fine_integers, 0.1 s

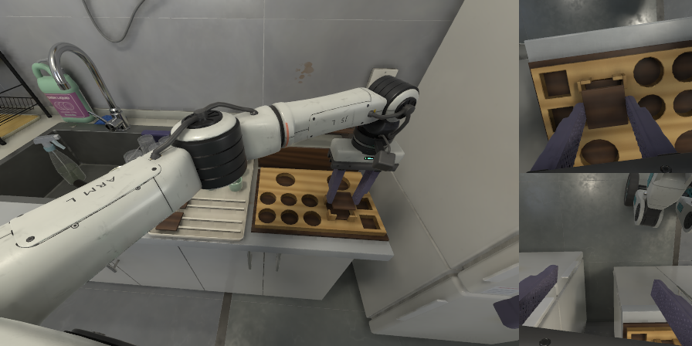R 270 -320 1000, 0 0 -100, 0 100 0, 128. L 516 -113 877, 1 0 -100, -18 98 0, 55. Base. Camera 150 20 1275, 70 17 -69, 23 -97 0
26998,-31966,99995,22,31412,-17,12800,51562,-11309,87662,-2766,31235,48,5490,0,0,0

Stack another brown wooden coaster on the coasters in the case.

26999,-32020,100004,30,31405,-5,12800,51539,-11354,87640,-2762,31236,22,4491,3,-2,-1
